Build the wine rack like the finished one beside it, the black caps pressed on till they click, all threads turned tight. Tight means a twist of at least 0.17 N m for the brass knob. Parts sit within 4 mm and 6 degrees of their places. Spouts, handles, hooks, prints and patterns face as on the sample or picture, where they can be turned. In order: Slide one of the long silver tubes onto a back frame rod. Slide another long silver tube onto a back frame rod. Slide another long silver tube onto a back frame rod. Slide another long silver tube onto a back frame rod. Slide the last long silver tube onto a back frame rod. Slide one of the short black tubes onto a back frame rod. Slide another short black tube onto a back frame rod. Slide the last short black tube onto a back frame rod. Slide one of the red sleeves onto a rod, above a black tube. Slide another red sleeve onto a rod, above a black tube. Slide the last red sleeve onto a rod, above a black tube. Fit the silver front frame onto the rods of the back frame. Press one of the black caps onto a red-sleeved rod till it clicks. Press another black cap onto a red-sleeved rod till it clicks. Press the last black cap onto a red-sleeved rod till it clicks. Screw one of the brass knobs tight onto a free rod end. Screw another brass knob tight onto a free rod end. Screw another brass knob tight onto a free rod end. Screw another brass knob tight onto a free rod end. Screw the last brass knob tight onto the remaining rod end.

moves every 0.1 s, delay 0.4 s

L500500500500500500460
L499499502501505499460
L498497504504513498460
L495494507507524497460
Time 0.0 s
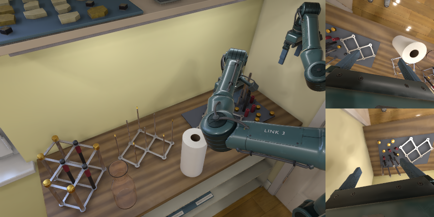C544 R643643481500600500417500444110e633617412 L558657415500600500417500444110e534610345

L494492509510533497460
L492490511513538498460
L492488512515540500460
L492486512516540502460
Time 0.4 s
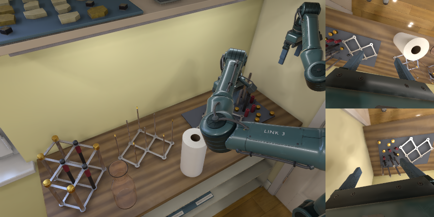C544 R643643481500600500417500444110e633617412 L556656416500600505409502459078e532610342

L492485511516539504460
L491484510517538506460e482488489
L490483510517538508466
L489482509518538510500
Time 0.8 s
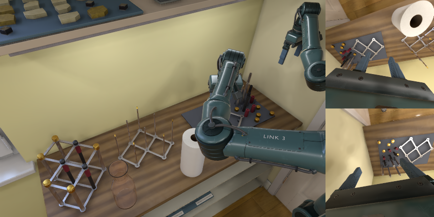C544 R643643481500600500417500444110e633617412 L552652418498598521400497507047e529608337

L490481508519537512500
L490481507519535514500
L490480507520534515500
L490479506520533517500
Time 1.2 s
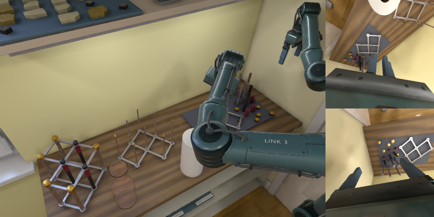C544 R643643481500600500417500444110e633618412 L546645419495592538421473556011e525604329

L489478505520532519500
L490477503520532521500
L490477503520530522500
L491476502520529523500
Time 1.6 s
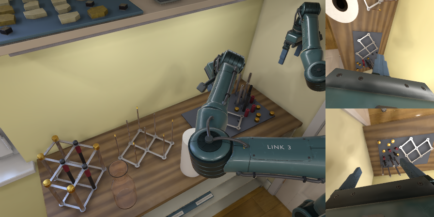C544 R643643481500600500417500444110e633618412 L541636420490583555476444579000e522599319

L491476501521528525500
L491475499521527526500
L492476498520525527500e490488484
L493475498520524529500e490487485
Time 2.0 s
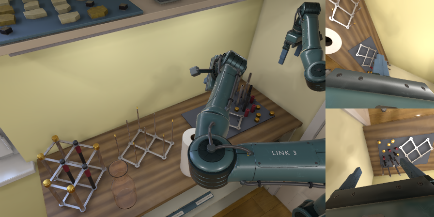C544 R643643481500600500417500444110e633618412 L537628419485573566528439574000e521596313

L494475497521523530500
L494478496518520526500
L496482496514515520500
L498490497508509513500
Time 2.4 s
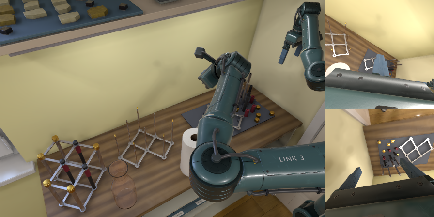C544 R643642481500600500417500444110e632617412 L534616416480559578582467547000e521590303

hold
L500499501501501501500
hold
R501500501
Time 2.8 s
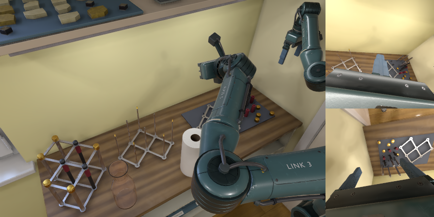C544 R643642481500600500417500444110e632618412 L533609414478550584597499526000e521588298

B501501501
B502504503
B504508506
L499501500 B506512508
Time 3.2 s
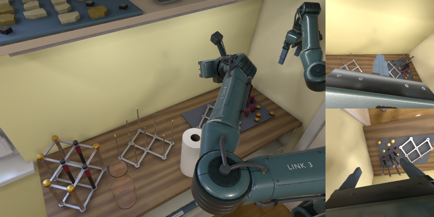C544 R643643481500600500417500444110e633618412 L533608414478550584597500525000e521588298

B508516511
B510520514
B512523517
B513526519
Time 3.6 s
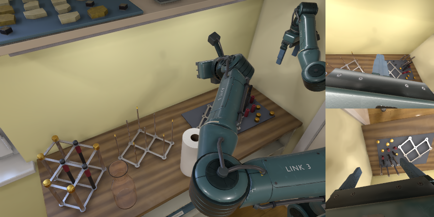C544 R638643481500600500418500443110e628618412 L529608412477550584596500527000e519588295

B514530522
B516533524
B517535525
B518537526
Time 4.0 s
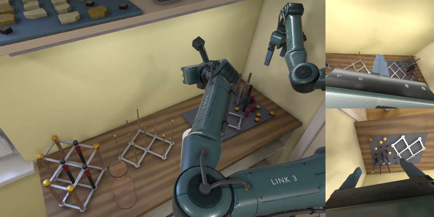C544 R621643478500600500421500439110e614618409 L515609405473550583595500531000e510588288

B519538528
B519539529
B519540529
B520541529
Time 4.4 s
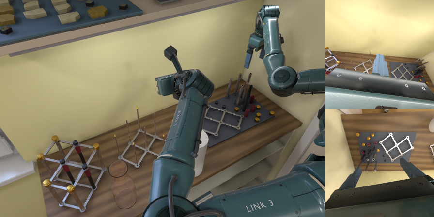C544 R594643473500600500425500433110e593618404 L495609392467550580593500538000e498588275

B520541530
B520541530
B519540528
B519538527
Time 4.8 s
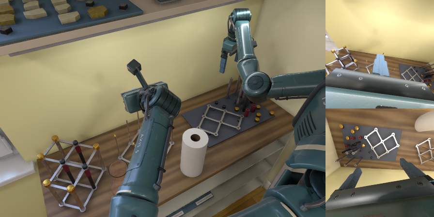C544 R565643465500600500431500427110e569618395 L472608376461550577589500545000e485588259

B518536526
B517534525
B515533523
B514530521
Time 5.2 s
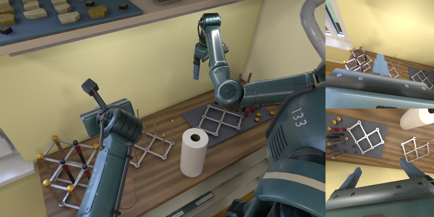C544 R535643454500600500438500422110e546618385 L450609357454550574585500553000e473588242

B513526519
B512522517
B510519515
B508516512
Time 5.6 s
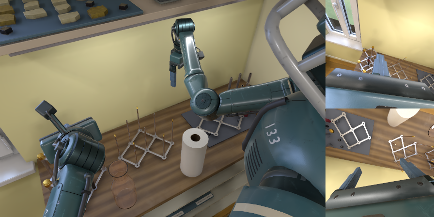C544 R512643443500600500443500418110e527618375 L434609341450550571581500558000e465588228

B505512508
B503508505
hold
hold
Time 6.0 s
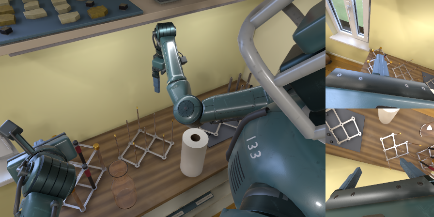C544 R499643436500600500446500416110e518618370 L425609331447550568579500561000e461588220

hold
R503494507501495493460
R507487515501489484460
R511478521501484474460
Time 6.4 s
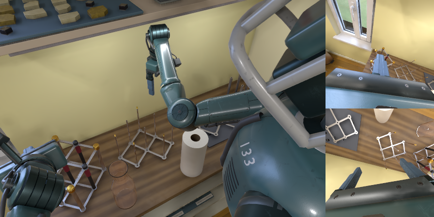C544 R495643433500600500448500415110e514618366 L422609327446550568578500562000e459588216

R516471524500482467460
R517465524498482464460
R515462521497484463460e507508499
R512459518497486463460e508510499
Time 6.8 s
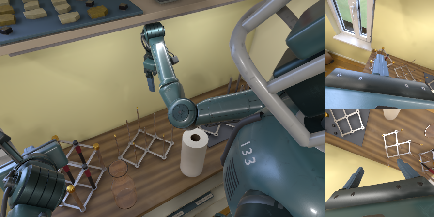C544 R493638439510598518460521411087e514618367 L423609328446550568578500563000e459588216

R508456516496488462500e515513500
R503454514496490462500e516512500
R500454512496492462500e514510499
R500457509495494463500e513510499
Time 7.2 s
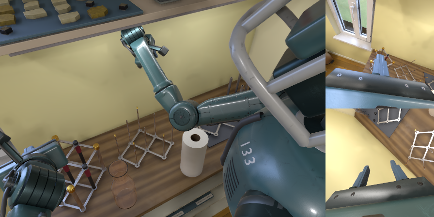C544 R489622449530575559495563423051e515621368 L423609328446550568578500563000e459588216

R502462507494496463500e517512499
R506469505494499462500e523516498
R509475504493501462500e528517496
R509481502492502462500e528519494
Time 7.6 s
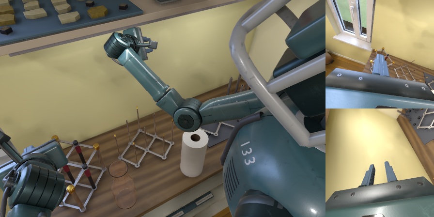C544 R485603452541531586531584455029e519625373 L423608327446550568578500562000e459588216

R508485502491503462500
R505490502490504461500
R502493502489504461500
R499498502489504462500
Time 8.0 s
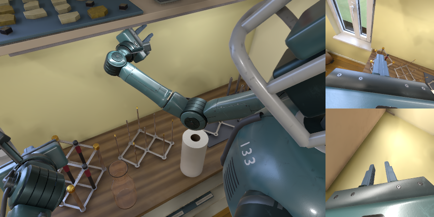C544 R485592455543479588564576487029e526632381 L423608328446550568578500562000e459588216

R497501501489505462500
R494505500490505461500
R492509500490505461500
R491512499491505461500
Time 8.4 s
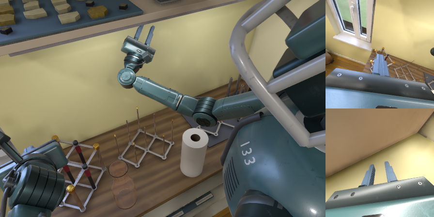C544 R485589456528433569590542505029e538639391 L423609328446550568578500562000e459588216

R490513497492505461500
R488514495494505461500
R487513493497505461500
R487511490500505461500
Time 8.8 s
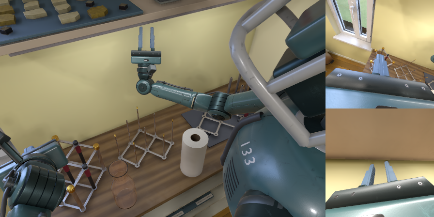C544 R483592453496407537600498505029e554641402 L423609328446550568578500562000e459588216

R488509487503504461500
R490507483506503461500
R492507482507503460500
R496509480509502460500
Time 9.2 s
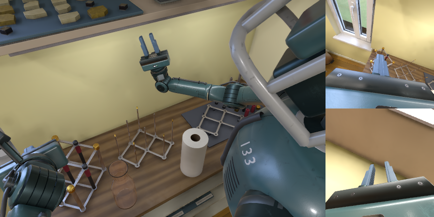C544 R482598448462408497592463488029e568637413 L423609328446550568578500562000e459588216

R500512480510501461500
R506514479510500461500
R511517479509500461500
R518519478509500461500
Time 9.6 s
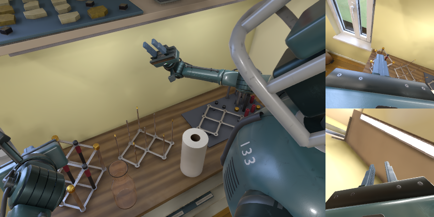C544 R487601441441432457580454462029e580626423 L423609328446550568578500562000e459588216

R524521478508499462500
R531521478507499462500
R538522478507499461500
R544521477505500462500
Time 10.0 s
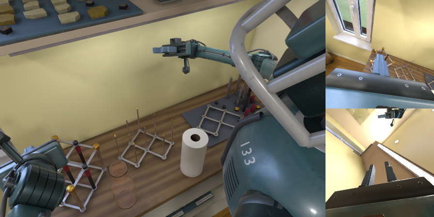C544 R496608439431476432572465440029e591613429 L423609328446550568578500562000e459588216

R550519476504500463500
R553517475502500465500
R555515476501501467500
R556513475500501469500
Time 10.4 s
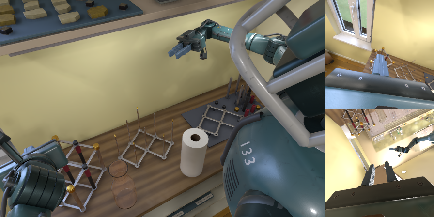C544 R513617446432528432566483427029e602600430 L423609328446550568578500562000e459588216

R557511474499501470500
R556510474498501471500
R557511473497501471500
R556512472497500472500
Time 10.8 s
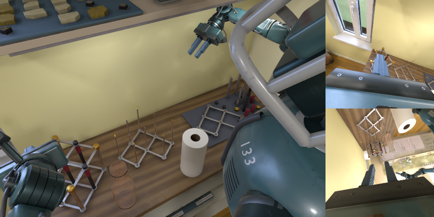C544 R534624459444568452563497422029e612592428 L423609328446550568578500562000e459588216

R555511471496500474500
R555510470495499474500
R555510469494498475500
R554509467494497475500
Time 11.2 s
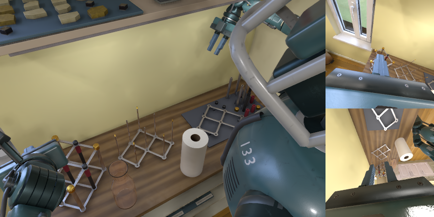C544 R557628472465591478562506422029e621586424 L423609328446550568578500562000e459588216

R553509466493496476500e499489480
R551511466493493476500e499491481
R548515469492490477500
R537518478493488480500
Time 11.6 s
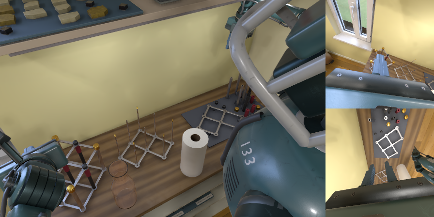C544 R581632483491600502566508426029e627581420 L423609328446550568578500562000e459588216

R524518489494487485500
R511512496497491492500
R504505499
hold
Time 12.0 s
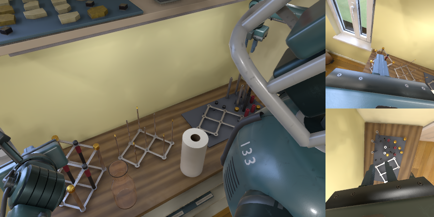C544 R602638492515596523577503436029e632578416 L423608328446550568578500562000e459588216

hold
hold
hold
hold
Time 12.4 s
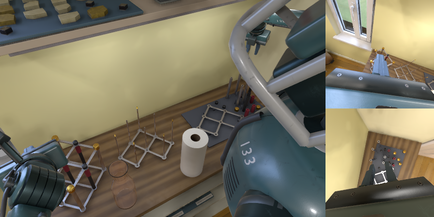C544 R605641494519594528582500443029e633577416 L423609328446550568578500563000e459588216

R499500501
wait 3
R500501500 L500501500
R500505500e500506500 L500506500e500506500
R500512500e500513500 L500512500e500513500
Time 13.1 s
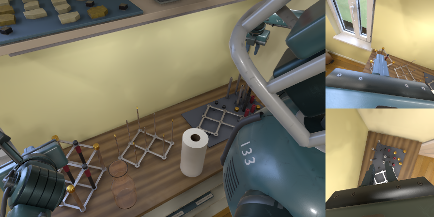C544 R604641494519594528582500443029e632577416 L423609328446550568578500563000e459588216

R500518500e500520500 L500519500e500519500
R500523500e500523500 L500523500e500522500
R500528500e500525501 L500528500e500526500
R500528500e500524501 L500527500e500526500
R500527500e500524501 L500526500e500525500
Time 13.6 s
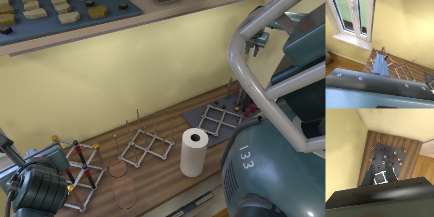C544 R604645494519594528582500443029e632582416 L423613328446550568578500562000e459593216

R500525500e500524500 L500525500e500524500
R500524500e500524500 L500524500e500524500
R500522500e500524500 L500523500e500523500
R500523500e500524500 L500523500e500523500
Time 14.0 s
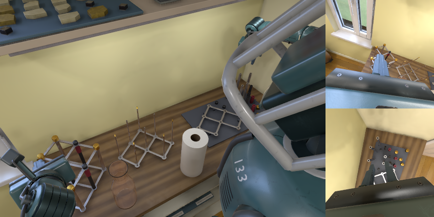C544 R604656494519594528582500443029e632590416 L423623328446550568578500563000e460601216

R500524500e500524500 L500524500e500524500
R500524500e500524500 L500524500e500524500
R500524500e500523500 L500523500e500524500
R500522500e500523500 L500522500e500523500
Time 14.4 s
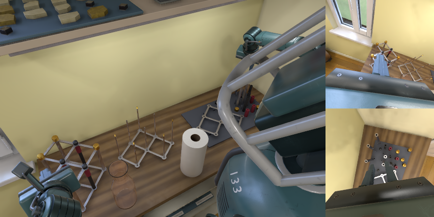C544 R604666494519594528582500443029e632600416 L423633328446550568578500563000e460611216

R500522500e500523500 L500522500e500523500
R500519500e500523500 L500520500e500522500
R500514500e500520499 L500515500e500519500
R500508500e500512499 L500508500e499511501
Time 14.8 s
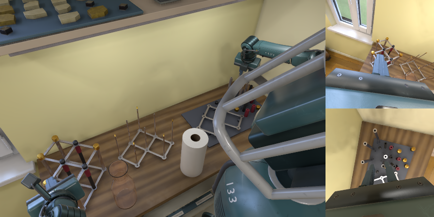C544 R604677494519594528582500443029e632612416 L423644328446550568578500563000e460623216

hold
hold
hold
hold
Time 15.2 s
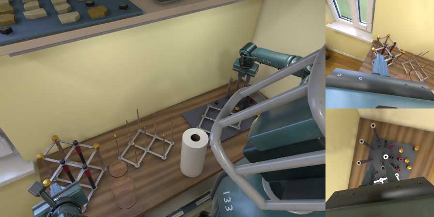C544 R604683494519594528582500443029e632620416 L423651328446550568578500562000e459631216

hold
E492498
E471494
E438487
E403479
E375473
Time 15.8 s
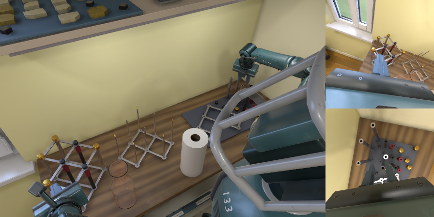C544 R604683494519594528582500443029e632620416 L423651328446550568578500562000e459630216

E359470
E358470
E372473
E400479
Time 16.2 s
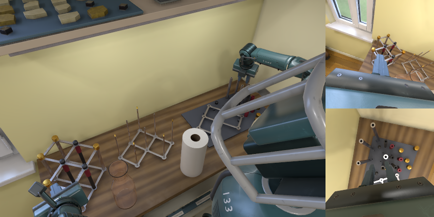C544 R604683494519594528582500443029e632620416 L423651328446550568578500562000e459630216

E437487
hold
hold
hold
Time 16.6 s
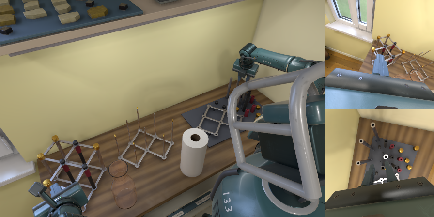C544 R604683494519594528582500443029e632620416 L423651328446550568578500562000e459630216

hold
hold
hold
R501506496
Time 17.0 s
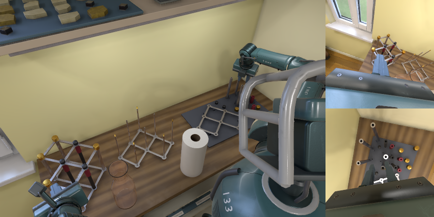C544 R604683494519594528582500443029e632620416 L423651328446550568578500563000e459630216

R502513492
R502522493
R501527497499500499500
R500524499
R500517500
R500508500
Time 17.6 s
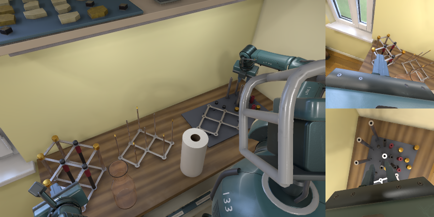C544 R604685492519594528582500443029e633619415 L423651328446550568578500563000e459630216

hold
hold
hold
R500500500500500500479
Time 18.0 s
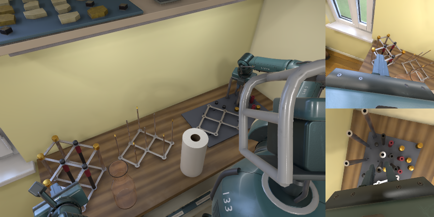C544 R605695491520594527582499443029e631620417 L423651328446550568578500562000e459630216

hold
hold
hold
hold
hold
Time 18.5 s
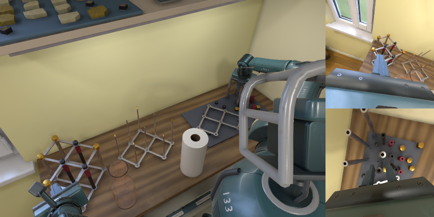C544 R605695491520594527582499443021e631620417 L423651328446550568578500563000e459630216

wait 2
R500486500
R499471500
R495457499
R487453498500499500500
R471462495500497500500
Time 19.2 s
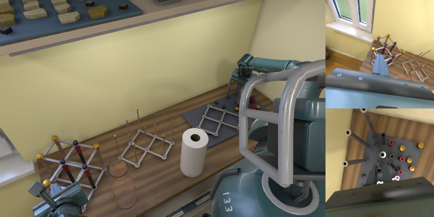C544 R605695491520594527582499443014e632620416 L423651328446550568578500563000e459631216

R455476493500495500500
R446486492500494500500
R445489491500494500500
R445489490500494501500
